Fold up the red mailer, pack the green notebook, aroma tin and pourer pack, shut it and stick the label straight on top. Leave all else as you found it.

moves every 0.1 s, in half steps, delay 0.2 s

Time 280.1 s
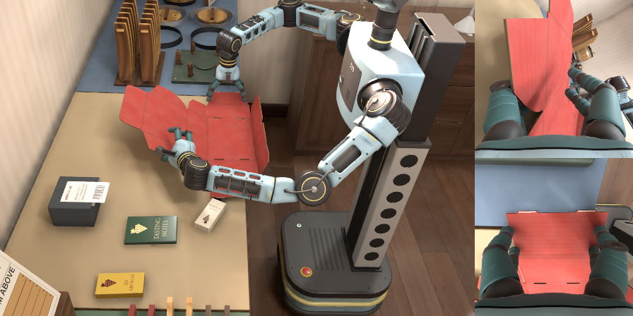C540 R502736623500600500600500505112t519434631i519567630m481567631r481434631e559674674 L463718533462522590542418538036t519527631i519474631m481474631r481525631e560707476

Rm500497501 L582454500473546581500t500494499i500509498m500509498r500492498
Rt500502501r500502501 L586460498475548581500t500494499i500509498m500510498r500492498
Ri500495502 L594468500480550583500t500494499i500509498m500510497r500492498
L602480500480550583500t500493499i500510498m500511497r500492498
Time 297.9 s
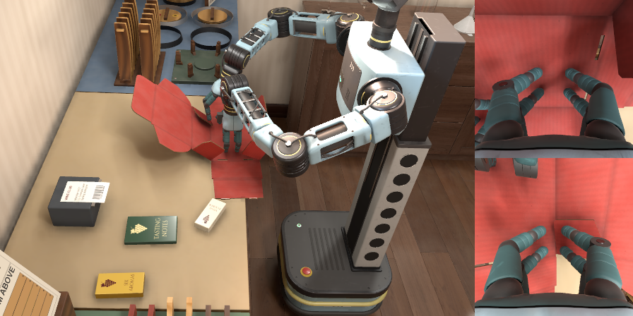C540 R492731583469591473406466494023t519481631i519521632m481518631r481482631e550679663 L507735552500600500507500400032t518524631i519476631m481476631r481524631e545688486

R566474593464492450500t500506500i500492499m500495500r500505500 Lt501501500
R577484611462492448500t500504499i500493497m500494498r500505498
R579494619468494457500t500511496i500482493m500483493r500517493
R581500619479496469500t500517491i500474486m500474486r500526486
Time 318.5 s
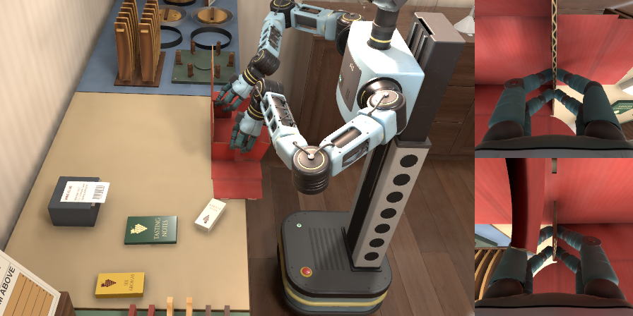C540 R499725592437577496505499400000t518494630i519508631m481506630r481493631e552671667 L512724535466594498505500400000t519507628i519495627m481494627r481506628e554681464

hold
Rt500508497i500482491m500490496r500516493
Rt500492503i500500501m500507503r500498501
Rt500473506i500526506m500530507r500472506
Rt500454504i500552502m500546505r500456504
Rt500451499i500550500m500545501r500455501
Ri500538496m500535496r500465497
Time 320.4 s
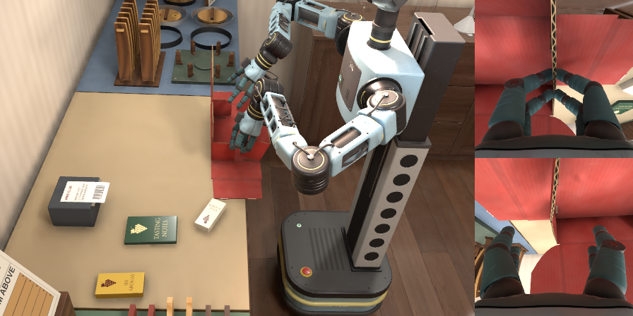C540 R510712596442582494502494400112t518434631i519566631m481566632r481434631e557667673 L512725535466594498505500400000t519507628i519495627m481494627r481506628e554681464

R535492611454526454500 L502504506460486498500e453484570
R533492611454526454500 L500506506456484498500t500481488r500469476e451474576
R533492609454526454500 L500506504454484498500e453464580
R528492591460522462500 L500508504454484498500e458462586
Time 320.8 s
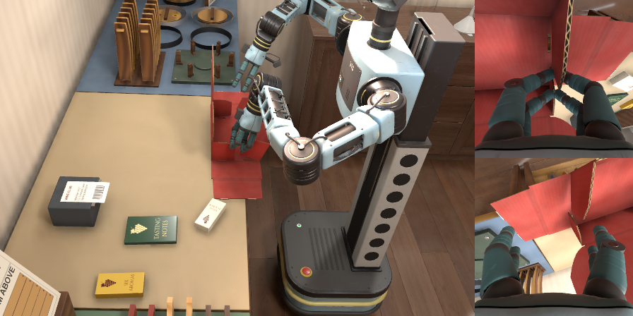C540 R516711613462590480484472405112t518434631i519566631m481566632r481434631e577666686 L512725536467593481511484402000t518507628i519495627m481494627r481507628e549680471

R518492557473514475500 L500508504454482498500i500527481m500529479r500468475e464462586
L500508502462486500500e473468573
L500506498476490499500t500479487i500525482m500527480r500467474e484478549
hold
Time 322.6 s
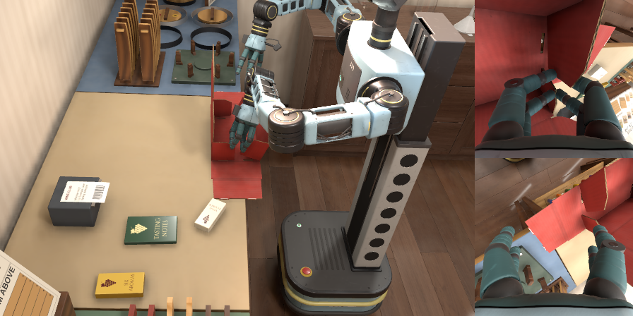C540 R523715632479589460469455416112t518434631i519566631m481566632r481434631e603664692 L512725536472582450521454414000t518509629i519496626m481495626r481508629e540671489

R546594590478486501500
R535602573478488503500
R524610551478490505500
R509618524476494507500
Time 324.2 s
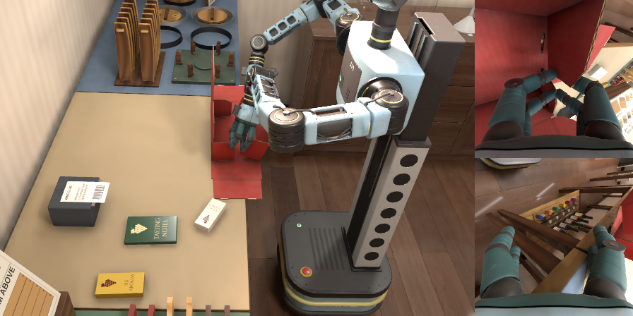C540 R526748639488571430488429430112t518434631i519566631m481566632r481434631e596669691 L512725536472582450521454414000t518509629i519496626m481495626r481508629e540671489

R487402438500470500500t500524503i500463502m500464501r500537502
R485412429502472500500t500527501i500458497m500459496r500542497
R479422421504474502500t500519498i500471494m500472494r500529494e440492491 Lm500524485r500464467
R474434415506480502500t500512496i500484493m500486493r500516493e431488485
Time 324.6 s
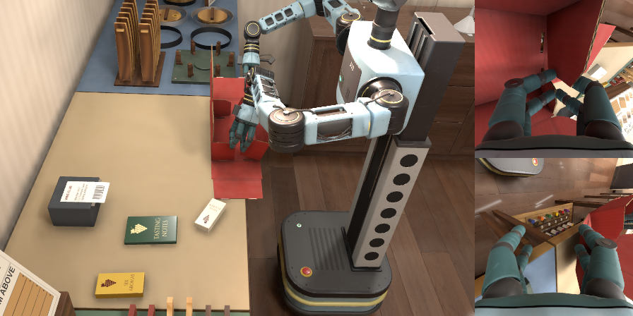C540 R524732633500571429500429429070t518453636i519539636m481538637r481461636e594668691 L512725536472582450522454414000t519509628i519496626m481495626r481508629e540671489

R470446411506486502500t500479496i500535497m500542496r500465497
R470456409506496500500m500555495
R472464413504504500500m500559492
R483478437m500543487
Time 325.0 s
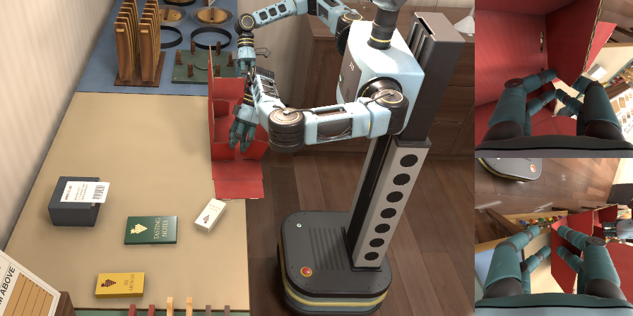C540 R520721620508573432509431428032t518469633i519517631m481515631r481483631e584667689 L512725536472582450522454414000t519509628i519496626m481495626r481508629e540671489

R492488464m500511497
R497496484500502502500m500489504r500498500
R500498494m500483506
Rm500485505 Lt499477485i500521488m500524486r500464466
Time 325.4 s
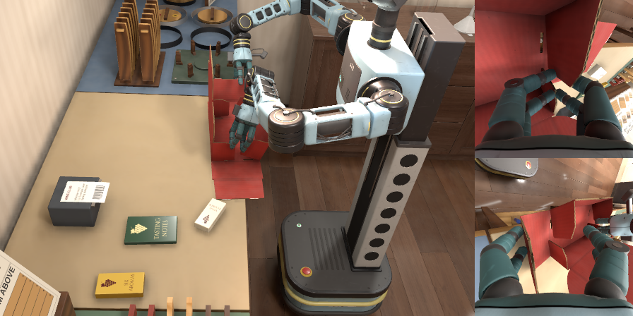C540 R517717610508574433508433426088t518447631i519552631m481571624r481447631e577666686 L512725536472582450522454414000t519509628i519496626m481495626r481508629e540671489

Rt500501500 L502506496
Rr500502500 L502508496500500502500t499480488i500516492m500519490r500467471
L502512496508500508500t500483490i500512495m500515493r500470475e502486490
Rr500503500 L502516494515500513500t500485492i500509498m500512496r500473479e505478476
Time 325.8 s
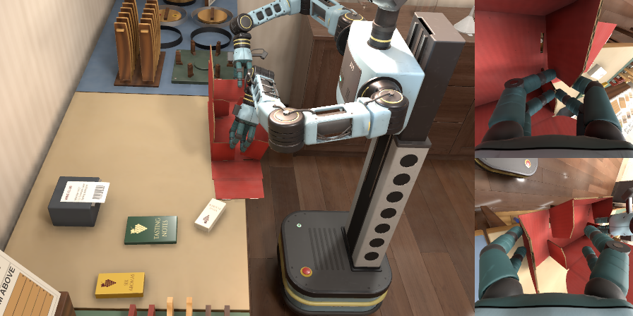C540 R517716609507574433508433426090t518446631i519552631m481554631r481445631e577666686 L512725536472582450522454414000t518509628i519496626m481495626r481508628e540671489

Rt500501500 L504522492519504517500t501486493i500507499m500510497r500475482e507468470
L504530492521508519500t501487493i500505499m500508498r500476484e509474468
Rr500502501 L506536492521510517500t501489495i500513492m500513493r500483491e512492463
Rt501501500 L504540492517508513500t500490495i500513492m500512494r500483492e511508470
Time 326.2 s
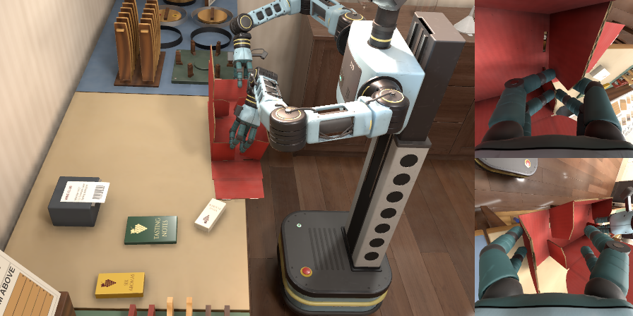C540 R517716609507574433508433426089t518447631i519552631m481553631r481447631e577665686 L512725536467583455524461411000t518509628i519495627m481495626r481508628e541668486

L504536494t500491496m500511495r500484492e507512478
Rr500503501 L506528496i500512494m500508497
Lt501491496m500506499r500482491
Li500511494
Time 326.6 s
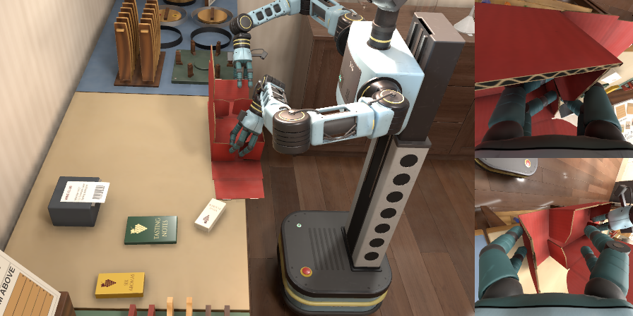C540 R516716609507574433508433426089t519447631i519552631m481553631r481447631e577666686 L511729536457583464524472407000t518509628i519495627m481499623r481511629e542666481

Rt499501500 L506514496502502496500m500505499
hold
Rr500503500
Rt500501501
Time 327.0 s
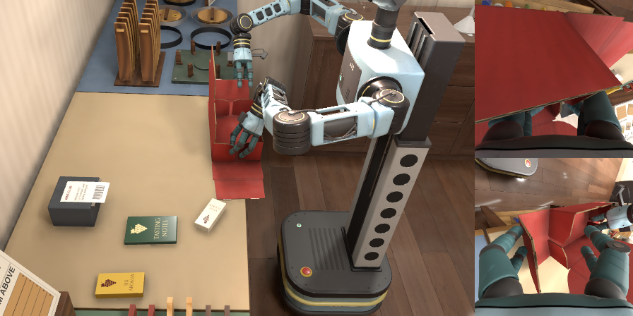C540 R517716609507574433508433426089t519447631i519552631m481553631r481447631e577665686 L511730536456582465524473407000t518509629i519495627m481499624r481511629e542667481

R500498492t500502500i500499500m500498500r500501500
R491496470502502500500t500507501i500490501m500490501r500509501
R480494447504504500500m500490501
R479496437500504500500t500507501i500490501m500490501r500509501
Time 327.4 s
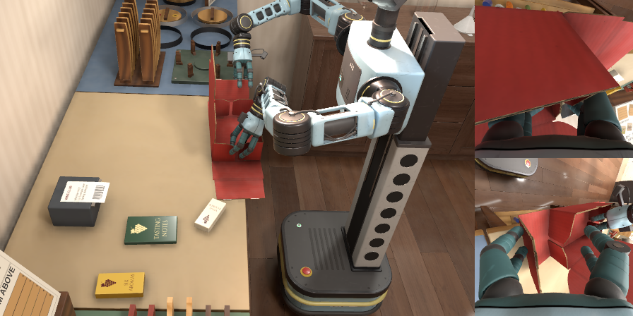C540 R517716609507574433508433426088t519448631i519552631m481552631r481447631e576665686 L511730536456583465523473407000t518509629i519495627m481499624r481511629e542667481

R485500441494502500500t500507500i500493500m500493500r500508500
R492504448490502500500t500507500i500493500m500493500r500508500
R496508452488500499500t500508499i500492499m500492499r500509499
R496510454488500499500t500510499i500490499m500490499r500510499e477506487
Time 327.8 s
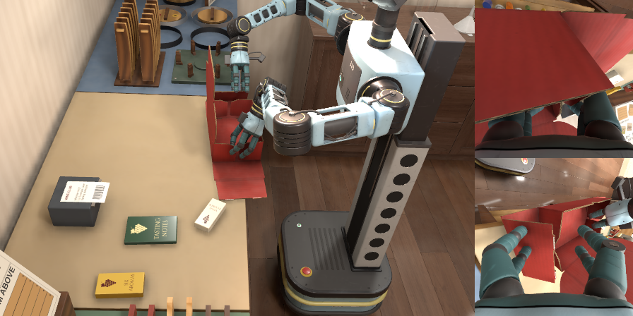C540 R514716601506575434506434426073t519453632i519542632m481543632r481454632e571665683 L511730536456583465523473407000t518509629i519495627m481499624r481511629e542667481

R498514454490500498500t500501496i500502493m500501493r500500493e475502485
R498514460t500501490i500503490m500503490r500499490
R500512464t500499493i500505494m500505494r500497494
R503512470t500506499i500494499m500494499r500507499
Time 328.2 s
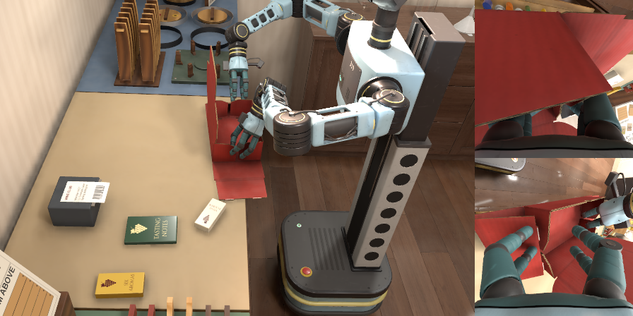C540 R513717594507571429506429430056t519462630i519534630m481534630r481464630e567666681 L512730536456583465523473407000t518509629i519495627m481499624r481511629e542667481

R503512472504502502500t500513498i500482496m500482496r500518496
R503514474526500503500t500519495i500472491m500472491r500528491
R503518476552500504500t500512495i500482493m500482493r500518493
R501522482574500507500t500501498i500498498m500498498r500503498
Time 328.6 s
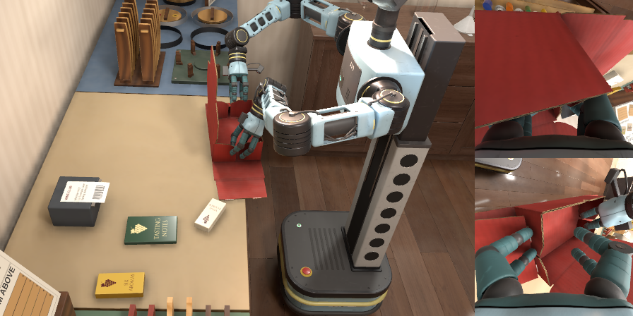C540 R513720589506571430506429429044t519468624i519529624m481529624r481471624e563666678 L512730536456583465523473407000t518509629i519495627m481499624r481511629e542667481

R501526488586500508500t500491496i500514496m500513496r500487496e422430415
R500528494587502510500t500493491i500514495m500513495r500487495e424432403
R498530500580502509500t500497488i500506491m500506491r500494491e432440399
R496528504562502507500t500502488
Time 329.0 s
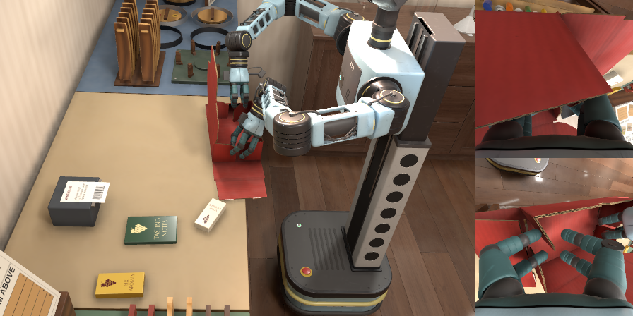C540 R513723586505589456508455411030t519474619i519520619m481520619r481480619e555660671 L512730536456583465523473407000t518509629i519495627m481499624r481511629e542667481

R496526506542500506500t500501492m500499496r500501496
R498524506530500505500t500500497i500501500m500501500r500499500
R498524506522500503500t500503499i500496499m500496499r500504499
R498524508t500507498i500490496m500490496r500509496
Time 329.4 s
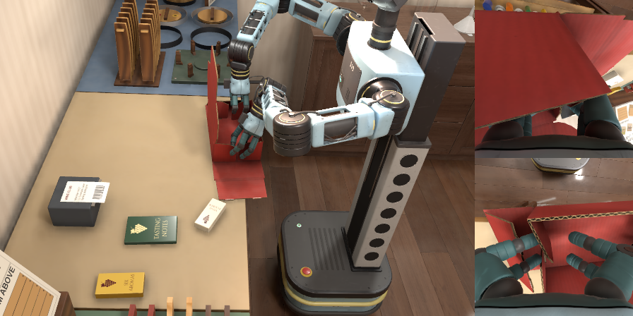C540 R513729588501600494508494401033t519476607i519526610m481526610r481475610e545652656 L512730536456583465523473407000t518509629i519495627m481499624r481511629e542667481

R496526510506500500500t500510495i500484491m500484491r500515492
R494524510t500509495i500486491m500486491r500514492
R492522510t500498502i500501501m500501501r500498501
R492522510t500496503i500506505m500505505r500494505
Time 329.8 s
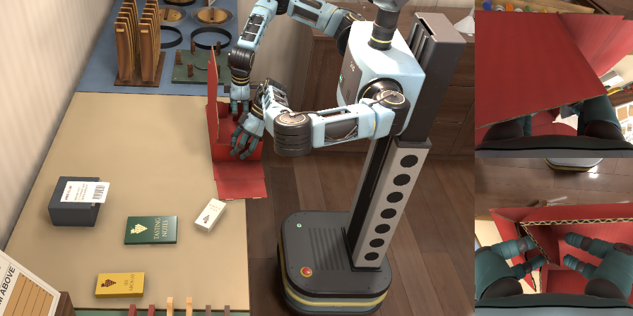C540 R513731588500600502508502400020t519483607i519518608m481518608r481482607e544652652 L512730535456583465523473406000t518509629i519495627m481499624r481511629e542667481

R491526514494500500500t500497503i500505505m500504504r500496505
R491524514t500501501i500497500m500496499r500504500
R495514512t500504498i500490495m500490494r500510495
R496508510t500506497i500486492m500486491r500513492
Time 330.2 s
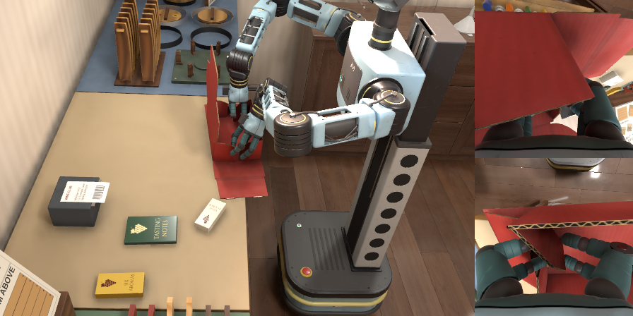C540 R511734589500600503508503400017t519484607i519518608m481518609r481483608e543653652 L512731535456583465523473406000t519509629i519495627m481499624r481511629e542667481

R496508508t500505496i500488492m500488491r500511492
Rt500508494i500488491m500486489r500512491
Ri500491493m500491494r500508495 Lt500492496i500510495r500482491
Rt500510493i500487492m500488493r500511495
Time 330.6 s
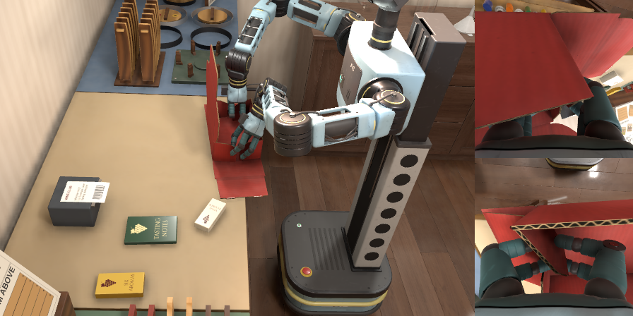C540 R511735591500600501508501400001t519490605i519507603m481508603r481494602e544654654 L512730536456583465523473406000t519509629i519495627m481499624r481511629e542667481

Rm500488493
Rm500487492
Rt500510493i500487491m500487490r500511492
Rr500511491
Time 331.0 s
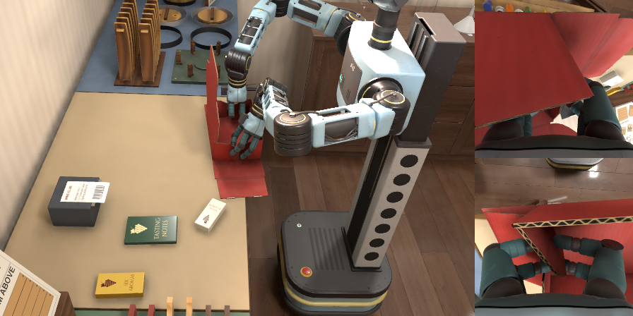C540 R510735591500600501508501400000t519491605i519506603m481507604r481497603e544654654 L512730536456583465523473406000t519509628i519495627m481499624r481511629e542667481

hold
R500512502t500508495i500490494m500490492r500508494
R500518502t500506497i500493497m500493495r500505497
R500526502t500505498i500495498m500495497r500503498
R500532502t500504499i500496499m500497498r500502499
R500538502t500503500i500497500r500501499
R500544502t500502501m500498499r500501500
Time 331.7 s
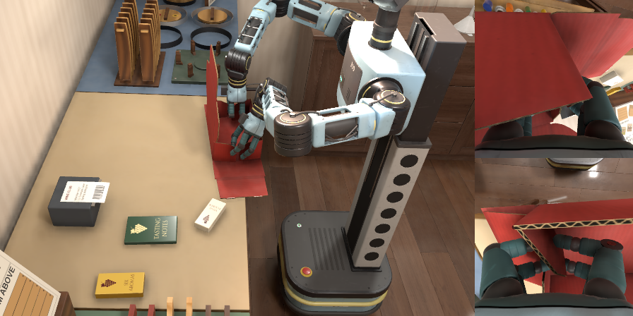C540 R510735591500600501508501400000t519491605i519506604m481507605r481496604e544654654 L512731535456583465523473406000t519509628i519495627m481499624r481511629e542667481

R500544504i500497500
Rm500498499r500501500
Rt500500502i500496499m500499499
Rt500499502r500501500 Lt499492497i501512494
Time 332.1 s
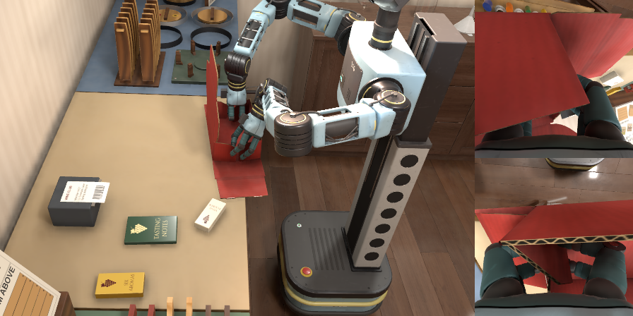C540 R510738590501600501508501400001t519492604i519509606m481507606r481495605e543656653 L512731535456583465523473406000t519509628i519494627m481499623r481511629e542667481

Rr500499500
Ri500496499m500499499
R500524506i500497500
R500516506t500500501i500499500m500499500r500501500
R500508506t500499500i500501500m500501500r500499500
R500500504t500497500i500503500m500504500r500497500
R500494504t500494500i500505500m500506500r500495500e504492506
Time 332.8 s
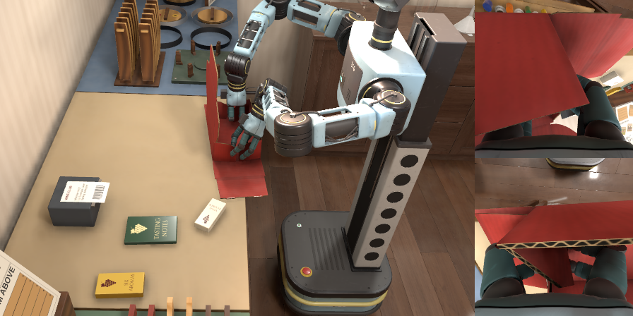C540 R510738591501600502508502400001t518493604i519510606m481508606r481494605e543656653 L512731535456583465523473406000t518509629i519494628m481499623r481511629e542667481

R500494500t500486503i500511502m500511502r500485503e502492502 Li501513493r501482492
R502498496t500484503i500512502r500487503
R502506496t500484503i500507502m500508502r500490503
R502514500t500486503i500502502r500495502
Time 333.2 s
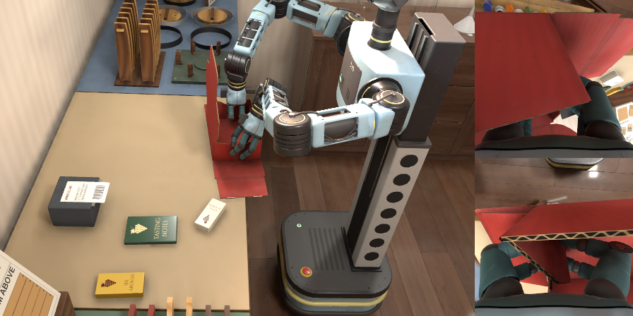C540 R510737590500600501508501400014t518487606i519517607m481515607r481486606e543655653 L512731536456583465523473406000t518509629i519494628m481499624r481511629e542667481

R502518506t500487503r500496502
R500524508t500488503 L500508500
R500528510
R501532512t500493503r500499501
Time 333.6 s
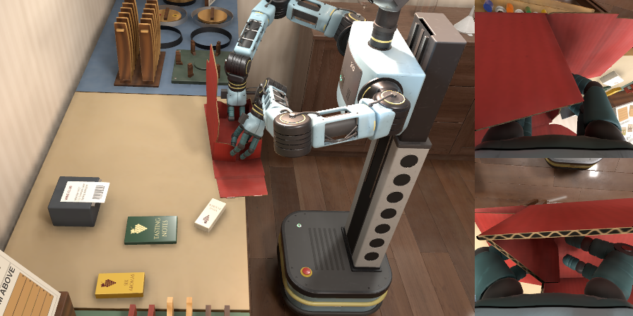C540 R510737589500600502508502400026t519479607i519521609m481521609r481479609e543655652 L512731535456583466523473406000t518509629i519494628m481498624r481511630e542667481

R501536512t500500501i500497498m500497499r500503499
R501540512t500503500i500494497m500494497r500506497
R501536512t500503499i500493496m500492496r500507496
Ri500496498m500496498r500504498
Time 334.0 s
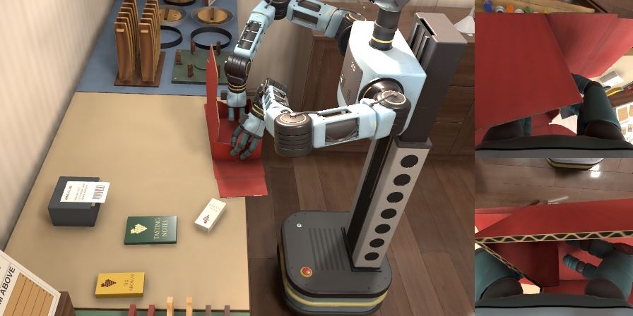C540 R510739589500600503508503400024t518480607i519520608m481520608r481480608e542655651 L512731535456583466523473406000t518509629i519494628m481498624r481511630e542667481

Rt500500501i500498500m500498500r500503500
Rt500496502i500506503m500507503r500494503
Rt500495503
Rt500494504m500506503r500494503
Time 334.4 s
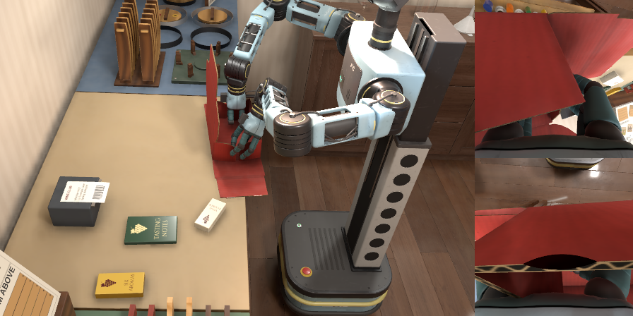C540 R510741590500600502508502400016t518483607i519515606m481515606r481485606e542657651 L512731536456583466523473406000t518509629i519494628m481499624r481511630e542667481

R502492504t500493504i500505503m500505503r500496502
R502458506t500493504i500505503m500505503r500496503
R502424506t500492504i500505503m500505503r500495503e515464517
R502396502t500497501i500501501m500501501r500498501e519452517
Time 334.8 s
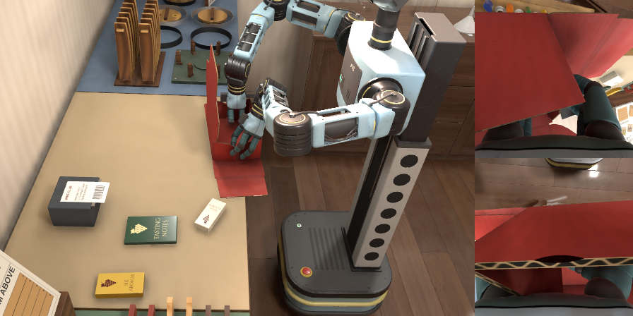C540 R510740590500600501508501400026t518479609i519521609m481521609r481480609e543656652 L512731536456583465523473406000t518509629i519494628m481499624r481511630e542667481

R500388502498498500500t500495502i500507503m500507503r500493503e519450513
R498388506500496500500m500506503
R493392520500494498500i500505502m500505502
R487398535500490498500t500499500
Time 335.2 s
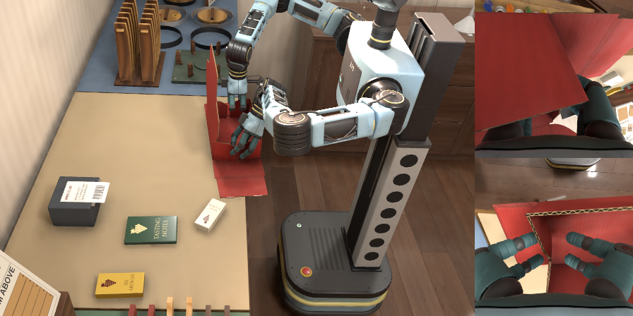C540 R510725591499600500508500400035t518474612i519524611m481524611r481476611e545650655 L512731536456583465523473406000t518509629i519494628m481499624r481511630e542667481

R488418537
R493448526500494500500
hold
hold
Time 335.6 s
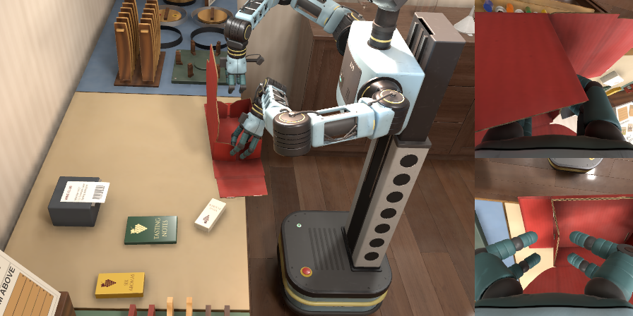C540 R509710596500600500513500401040t518472612i519528612m481528612r481472612e549645659 L512731536456583465523473406000t518509629i519494627m481499624r481511630e542667481

R500498500
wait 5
R500502500
hold
Li500513492
R500500498
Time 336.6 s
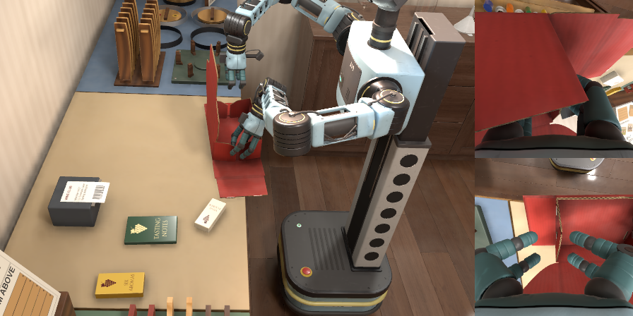C540 R508708597500600500513500401040t518472612i519528612m481528612r481472612e550644660 L512731536456583465523473406000t518509629i519494627m481499624r481511630e542667481

hold
R500502500t500503497i500497497m500497497r500503497
R492512508500500506500t500509497i500491497m500491497r500509497
R483524519499500512500t500510497i500491497m500491497r500509497
R477534525499500516500t500509499i500491499m500491499r500509499
R477542527499500516500t500503499i500496498m500496498r500504498e511512522
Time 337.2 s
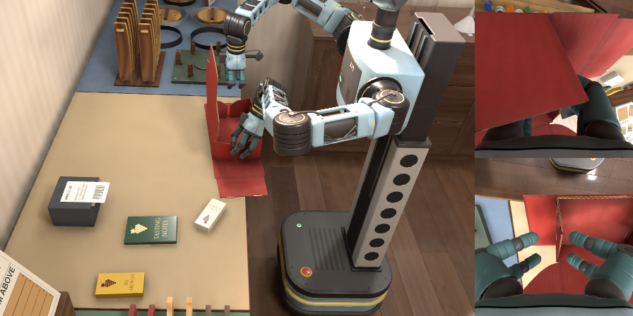C540 R507709597498600500513500401030t518477610i519523610m481524610r481476610e551645661 L512731536456583465523473406000t518509629i519495627m481499624r481511630e542667481

R481546523499500514500t500502500i500497500m500496500r500504500e509512518
R487550515498500510500t500502499i500496498m500496498r500504498
R492554508t501500500i500500501m500499500r500501500
R496558504500500504500t500502499i500497498m500497498r500503498
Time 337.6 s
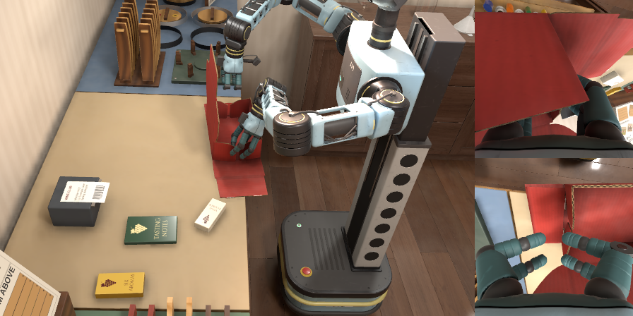C540 R504715601491600499513500401019t518483609i519518609m481518609r481482609e552647663 L512731536456583465523473406000t518509629i519495627m481499624r481511630e542667481

R498560502t500500501i500500501m500501501r500499501
R500558498
R501542488m500501501r500499501
R505526478
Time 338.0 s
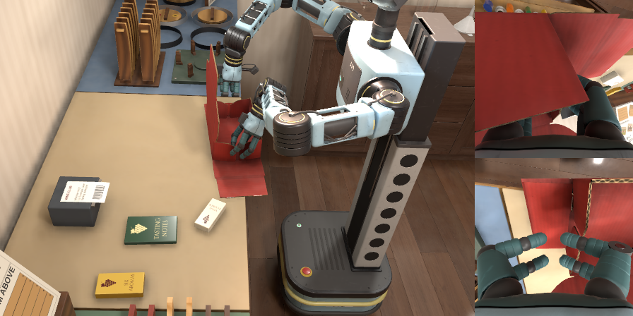C540 R503724602488599499513500401015t519484608i519515608m481515608r481485608e551650664 L512731536456583465523473406000t518509629i519495627m481499624r481511630e542667481

R507512470
R507508466
R504504464m500501501e483496473
R505502466i500501500e485494475
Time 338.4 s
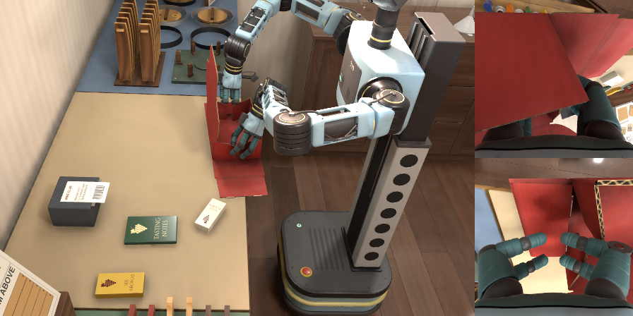C540 R503729600488599498513500401016t519484609i519516609m481516608r481484609e549652662 L512731536456583465523473406000t518509629i519495627m481499624r481511630e542667481

R505500474m500501501
R503500484t500500499
hold
hold
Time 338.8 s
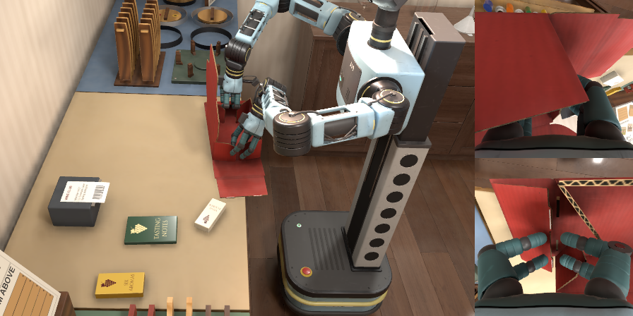C540 R504730595488599499513500401016t519484609i519516609m481516609r481484609e547652659 L512731536456583465523473406000t518509629i519495627m481499624r481511630e542667481

hold
R500482500t500496500i500504500m500504500r500496500
R500464502m500505500
R500450504t500496500m500504500r500497500
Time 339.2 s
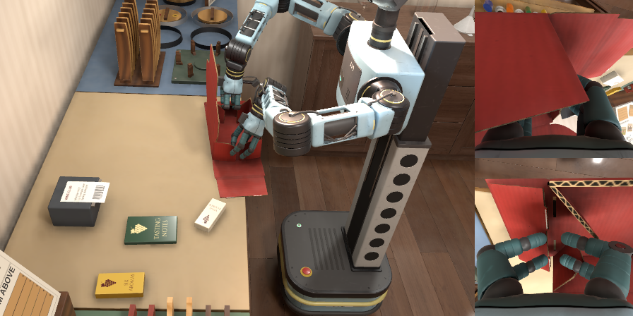C540 R504729594488599499513500401017t519484609i519517609m481516609r481484609e547652658 L512731536456583465523473406000t518509629i519495627m481499624r481511630e542667481

R500444506t500494500i500506500m500506500r500494500
R500440510t500493502i500507502m500507502r500493502
R499438514
R499436516t500497502e517474511
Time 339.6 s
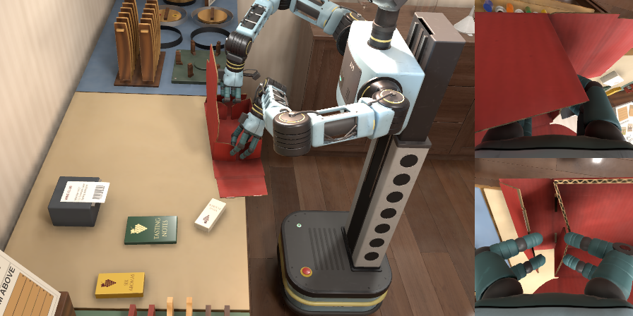C540 R504721595488599499513500401030t519476609i519523609m481523610r481478609e549649660 L512731536456583465523473406000t518509629i519495627m481499624r481511630e542667481

R499438518
R499454514
hold
hold
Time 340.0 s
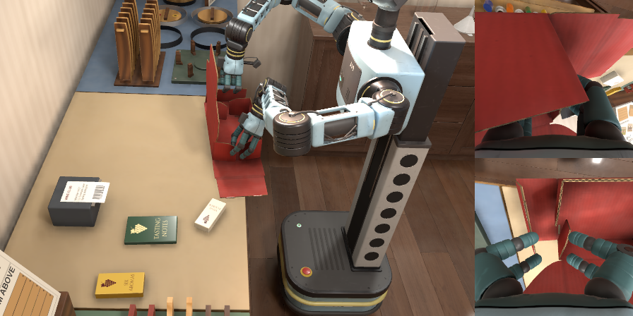C540 R503711598488599499513500401037t519473611i519526611m481527611r481474611e552645662 L512731536456583465523473406000t518509629i519495627m481499624r481511630e542667481

hold
hold
R507516530510500502500t500503498i500498498m500497498r500502498
R515534559520500503500t500502499i500497499m500497499r500503499
R515550571524500503500t500503498i500498498m500498498r500502498
